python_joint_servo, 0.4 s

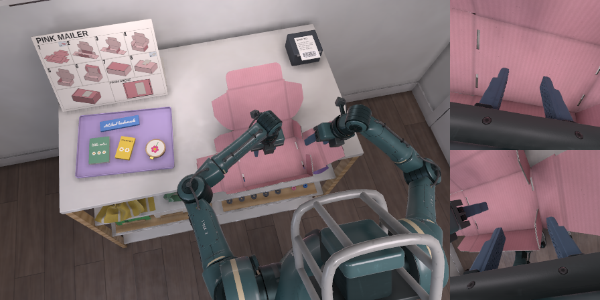R joints 57 37 -40 112 73 -104 59, 462 -145 961, 19 30 -94, -1 -95 -30, 60. L joints 76 12 -77 78 74 -97 63, 502 17 870, 0 0 -100, -1 -100 0, 46. Torso joints 343. Base. Camera 24 242 2032, 40 -7 -91, -22 -98 -2
right.servo_j([0.989, 0.654, -0.689, 1.950, 1.274, -1.811, 1.038])
right.gripper.move(0.060)
left.servo_j([1.326, 0.209, -1.341, 1.353, 1.297, -1.686, 1.094])
left.gripper.move(0.046)
torso.move(0.343)
base.move(0.000, 0.000, 0.000)

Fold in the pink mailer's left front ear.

right.servo_j([1.292, 0.427, -1.082, 1.669, 1.316, -1.841, 1.131])
left.servo_j([1.330, 0.362, -1.223, 1.477, 1.487, -1.787, 1.400])
left.gripper.move(0.001)
